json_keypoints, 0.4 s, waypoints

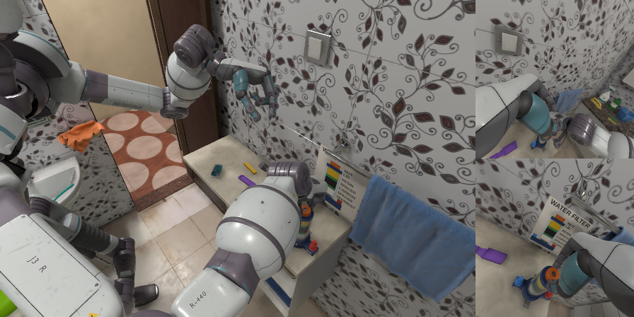R 780 -216 941, 1 0 -100, 95 31 1, 15, tips 21 33 153, 23 82 155, 9 54 91. L 660 -125 1260, 8 -76 -64, -99 -11 0, 9, tips 22 -37 154, 24 -79 155, 9 -55 92. Base. Camera 454 -675 1616, 18 73 -66, 96 -26 -3
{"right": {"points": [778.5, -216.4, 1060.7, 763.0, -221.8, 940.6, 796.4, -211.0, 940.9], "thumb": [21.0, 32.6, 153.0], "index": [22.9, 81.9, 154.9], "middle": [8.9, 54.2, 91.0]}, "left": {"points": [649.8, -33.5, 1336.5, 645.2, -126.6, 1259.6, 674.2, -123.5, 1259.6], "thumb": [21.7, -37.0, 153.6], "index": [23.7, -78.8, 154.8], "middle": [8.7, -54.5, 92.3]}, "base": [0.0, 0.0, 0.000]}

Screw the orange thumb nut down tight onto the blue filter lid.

{"right": {"points": [778.6, -217.1, 1060.4, 769.6, -215.6, 940.3, 789.5, -218.4, 940.5], "thumb": [24.4, 63.5, 143.0], "index": [28.0, 51.5, 144.0], "middle": [8.9, 53.5, 84.6]}, "left": {"points": [649.4, -33.8, 1336.8, 644.8, -126.9, 1259.8, 673.9, -123.8, 1259.8], "thumb": [21.9, -36.5, 152.8], "index": [24.4, -78.8, 154.8], "middle": [8.7, -54.5, 91.7]}, "base": [0.1, 0.1, 0.000]}
